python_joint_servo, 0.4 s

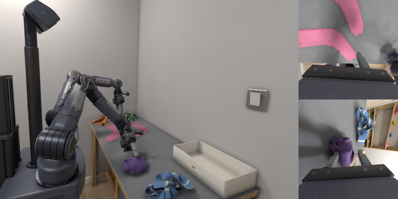R joints -68 72 -50 102 -18 64 40, 398 -156 814, 0 -83 -55, 0 -55 83, 61. L joints 56 30 59 82 -32 80 11, 474 352 932, 3 -25 -97, 13 -96 26, 55. Torso joints 409. Base. Camera 94 -906 1231, 44 89 -14, 90 -44 4
right.servo_j([-1.189, 1.249, -0.876, 1.788, -0.320, 1.120, 0.696])
right.gripper.move(0.061)
left.servo_j([0.980, 0.532, 1.027, 1.431, -0.551, 1.400, 0.192])
left.gripper.move(0.055)
torso.move(0.409)
base.move(0.000, 0.000, 0.000)

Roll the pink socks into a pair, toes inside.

right.servo_j([-1.191, 1.246, -0.878, 1.793, -0.322, 1.119, 0.696])
